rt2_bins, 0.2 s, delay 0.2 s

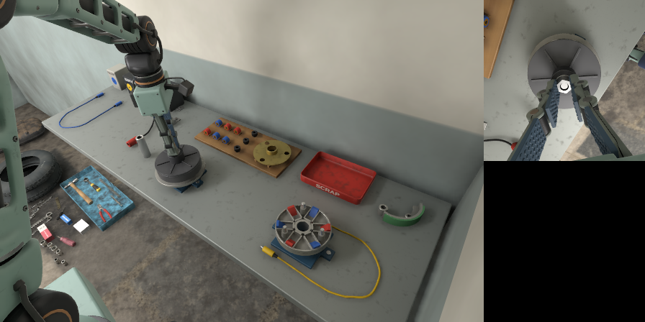R 420 297 114, 0 0 -100, -68 -74 0, 18. Camera 164 -288 588, 47 57 -68, 71 -70 -10

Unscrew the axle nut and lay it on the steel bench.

0 128 128 128 128 128 190 255
